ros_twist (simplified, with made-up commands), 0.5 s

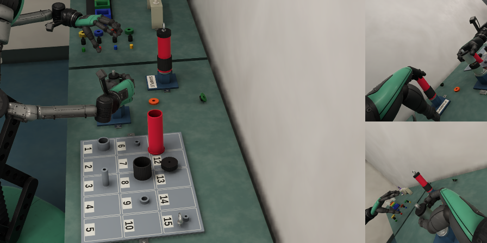R 308 -380 141, 49 84 -24, 86 -50 1, 29, tips 15 24 124, 23 68 125, 6 68 125, -10 43 56, -22 41 51. L 477 -207 159, 10 -71 -70, -9 70 -71, 96, tips 15 12 123, 21 -106 124, 4 -106 125, -12 -107 122, -28 -104 102. Base. Camera -990 -1535 1184, 68 46 -58, 56 -83 0

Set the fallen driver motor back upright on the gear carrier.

right_twist: {linear: {x: -0.001, y: 0.001, z: -0.011}, angular: {x: 0.00, y: 0.00, z: 0.00}}
right_gripper: {position: 0.014}
right_thumb: {thumb_x: 0.000, thumb_y: 0.000, thumb_z: 0.000}
right_index: {index_x: 0.000, index_y: 0.000, index_z: 0.000}
right_middle: {middle_x: 0.000, middle_y: 0.000, middle_z: 0.000}
right_ring: {ring_x: 0.000, ring_y: 0.000, ring_z: 0.000}
right_little: {little_x: 0.000, little_y: 0.000, little_z: 0.000}
left_twist: {linear: {x: 0.000, y: 0.000, z: 0.000}, angular: {x: 0.00, y: 0.00, z: 0.00}}
left_gripper: {position: 0.096}
left_thumb: {thumb_x: 0.000, thumb_y: 0.000, thumb_z: 0.000}
left_index: {index_x: 0.000, index_y: 0.000, index_z: 0.000}
left_middle: {middle_x: 0.000, middle_y: 0.000, middle_z: 0.000}
left_ring: {ring_x: 0.000, ring_y: 0.000, ring_z: 0.000}
left_little: {little_x: 0.000, little_y: 0.000, little_z: 0.000}
cmd_vel: {linear: {x: 0.000, y: 0.000}, angular: {z: 0.000}}
